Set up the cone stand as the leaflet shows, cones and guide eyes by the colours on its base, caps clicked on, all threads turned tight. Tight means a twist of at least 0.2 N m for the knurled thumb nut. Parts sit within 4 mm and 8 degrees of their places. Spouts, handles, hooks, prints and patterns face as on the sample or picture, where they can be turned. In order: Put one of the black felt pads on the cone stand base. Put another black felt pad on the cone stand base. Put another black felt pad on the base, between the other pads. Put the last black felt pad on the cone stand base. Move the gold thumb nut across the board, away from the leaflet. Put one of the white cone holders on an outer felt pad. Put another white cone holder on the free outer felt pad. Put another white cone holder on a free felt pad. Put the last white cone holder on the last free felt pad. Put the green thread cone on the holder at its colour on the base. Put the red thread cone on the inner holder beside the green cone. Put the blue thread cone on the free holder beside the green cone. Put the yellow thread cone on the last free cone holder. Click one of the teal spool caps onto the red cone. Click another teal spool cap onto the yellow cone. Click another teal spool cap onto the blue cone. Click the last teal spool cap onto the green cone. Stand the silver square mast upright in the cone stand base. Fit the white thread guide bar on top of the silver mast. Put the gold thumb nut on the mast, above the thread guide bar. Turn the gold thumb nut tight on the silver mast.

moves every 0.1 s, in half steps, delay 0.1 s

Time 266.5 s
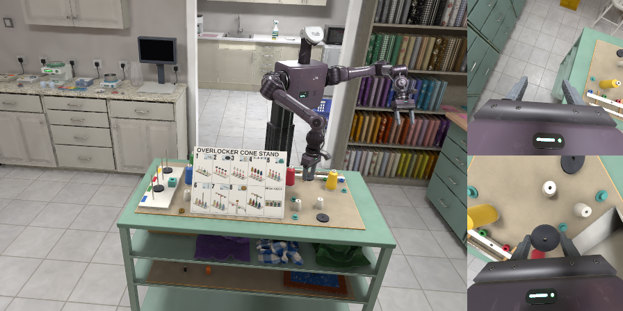C528 R602719620500600500436500423058e549622666 L737668675511582444402500480072e735621787

R471422513500464500500
R472424515500462500500
R473424513500462500500e483458517
R472424512501464501500e489452520
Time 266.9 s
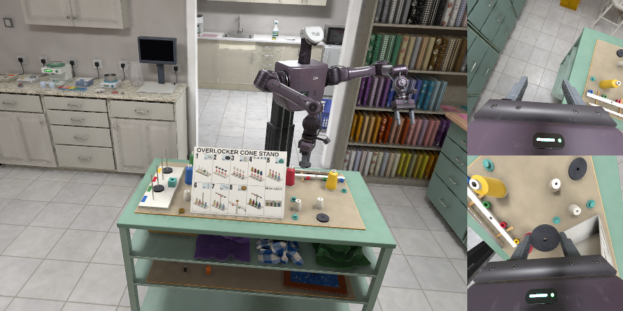C528 R596700622500600499464500407058e542612670 L736668675511582444402500480072e735621787

R472424512501464501500
R473424511500462500500
R472426512500464500500
R473430513501466501500
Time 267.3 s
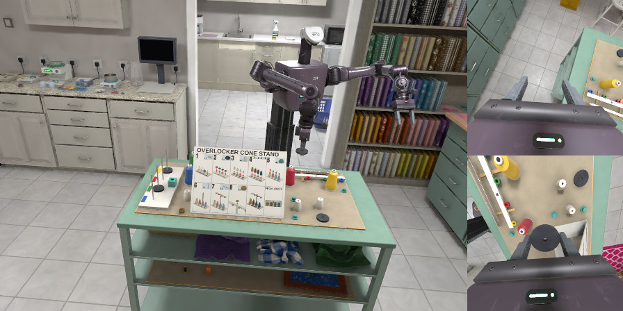C528 R590685624500600499488499401058e536603675 L737668675511582444402500480072e735621787

R480448509501474501500
R489466506500484500500e507476513
R493484504500492500500
R497494503
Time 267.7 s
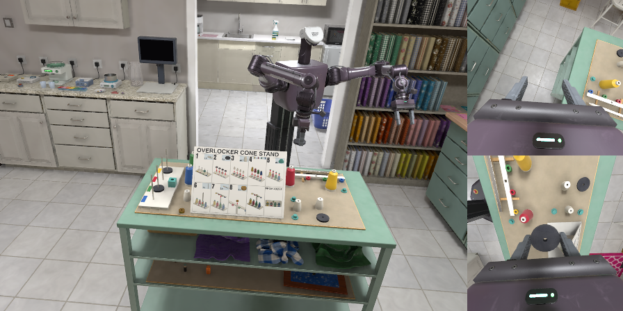C528 R588677625500600500502500400058e535598679 L736668675511582444402500480072e735621787

hold
hold
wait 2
B499498499
B495490497
